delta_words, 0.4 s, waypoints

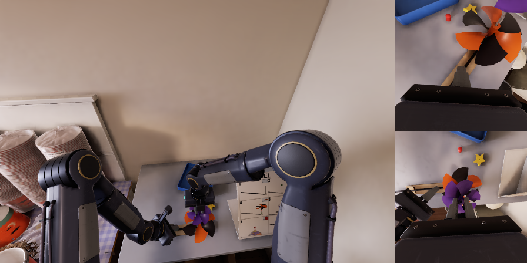R 6 630 327, 0 100 0, 99 0 13, 15. L -101 762 312, 44 82 37, 64 0 -77, 0. Base. Camera 793, 0 57 82, 100 0 0

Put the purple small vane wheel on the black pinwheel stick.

R right 1 down 11 near 1 tipaway 0 close 15 L down 2 tipaway 0 open 1 B500500500
